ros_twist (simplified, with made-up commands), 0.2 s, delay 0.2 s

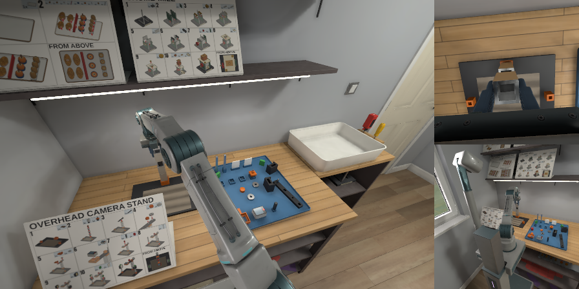R 733 214 230, 14 -1 -99, -2 -100 0, 36. Base. Camera 7 124 775, 77 -24 -59, -30 -96 0

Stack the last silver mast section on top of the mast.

twist: {linear: {x: 0.002, y: 0.001, z: -0.017}, angular: {x: 0.00, y: 0.00, z: 0.00}}
gripper: {position: 0.000}
cmd_vel: {linear: {x: 0.000, y: 0.000}, angular: {z: 0.00}}
